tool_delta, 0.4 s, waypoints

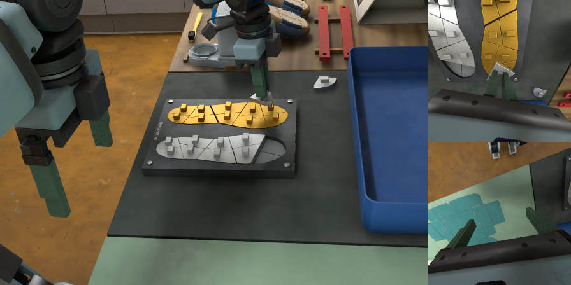R -180 396 500, 0 100 0, 23 0 97, 110. L 44 611 987, 9 100 -3, 37 0 93, 11. Base. Camera 695, -5 60 80, 100 9 0

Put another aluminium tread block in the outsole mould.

R500500500 L473423507509500594489 B500500500
